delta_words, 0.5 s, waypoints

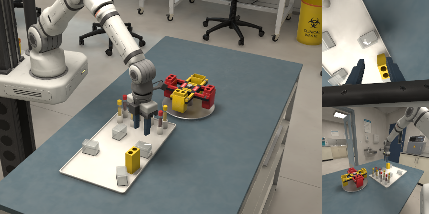R -40 948 1383, 0 100 0, 68 0 -73, 44. Base. Camera 1093, 2 53 85, 100 -3 0

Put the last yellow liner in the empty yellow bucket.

R left 28 down 28 near 57 ccw 13 B500500500
